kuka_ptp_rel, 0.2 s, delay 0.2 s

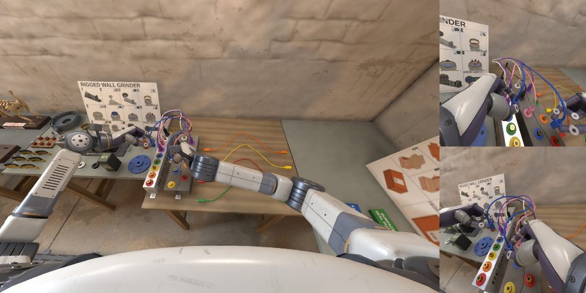R joints 41 10 -73 107 5 -60 108, 460 196 156, 3 77 -64, 100 -4 -1, 3, tips 15 35 124, 16 59 125, 7 45 63, -10 43 56, -22 42 51. L joints 7 51 -2 98 94 -56 13, 531 299 170, -2 -77 -64, -100 4 -1, 2, tips 15 -35 123, 16 -59 125, 7 -45 63, -10 -42 56, -22 -42 51. Torso joints 810. Base. Head 0 52. Camera 125 1 655, 62 0 -78, 0 -100 0

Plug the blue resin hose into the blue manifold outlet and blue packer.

R: PTP_REL {A1 -1.11, A2 -0.08, A3 -0.16, A4 -1.45, A5 -1.19, A6 1.66, A7 0.10}
R: GRIP(0.0)
R: SET_thumb({thumb_x -0.1, thumb_y -1.5, thumb_z 0.5})
R: SET_index({index_x 0.0, index_y 1.5, index_z 0.6})
L: PTP_REL {A1 -0.18, A2 -0.86, A3 -0.31, A4 -1.17, A5 0.00, A6 0.30, A7 -1.55}
L: GRIP(0.0)
L: SET_thumb({thumb_x 1.1, thumb_y -1.0, thumb_z -0.1})
